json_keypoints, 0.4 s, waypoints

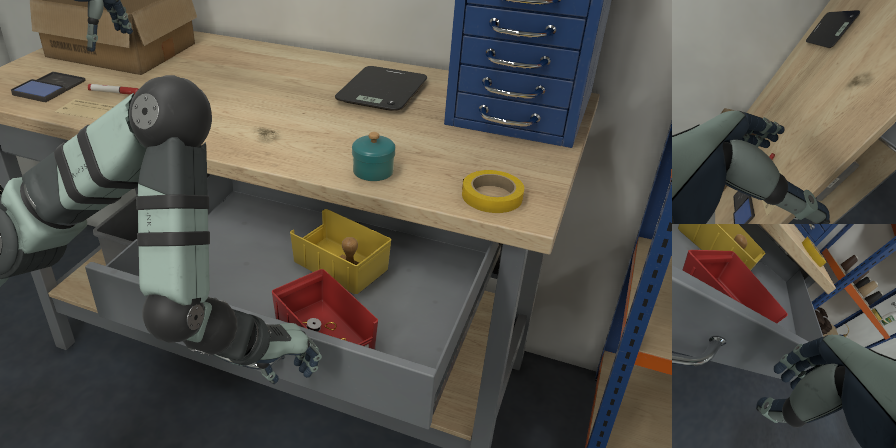R 185 -544 104, 11 -1 -99, 84 -53 10, 31, tips 12 18 105, 18 61 105, 3 61 106, -11 61 102. L 525 -19 419, 0 0 -100, -100 0 0, 81, tips 13 10 103, 18 -89 104, 3 -89 105, -11 -90 102. Camera -419 -903 852, 74 34 -57, 41 -91 -1
{"right": {"points": [171.3, -542.8, 223.3, 163.6, -530.3, 101.5, 206.1, -557.2, 106.6], "thumb": [12.4, 17.9, 104.6], "index": [17.8, 61.0, 105.5], "middle": [3.2, 61.1, 105.7], "ring": [-10.6, 60.8, 102.2]}, "left": {"points": [524.2, -18.8, 539.1, 474.4, -18.8, 418.9, 575.0, -18.9, 419.4], "thumb": [12.6, 10.3, 103.3], "index": [17.8, -89.0, 104.3], "middle": [3.4, -89.5, 105.3], "ring": [-10.6, -90.1, 102.1]}}

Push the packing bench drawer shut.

{"right": {"points": [178.3, -537.7, 142.5, 172.9, -536.2, 19.9, 220.4, -553.6, 28.3], "thumb": [12.4, 17.2, 104.6], "index": [17.8, 60.7, 105.6], "middle": [3.2, 61.8, 105.4], "ring": [-10.6, 60.2, 102.3]}, "left": {"points": [525.5, -18.4, 539.4, 475.0, -18.1, 419.5, 575.6, -18.2, 419.3]}}
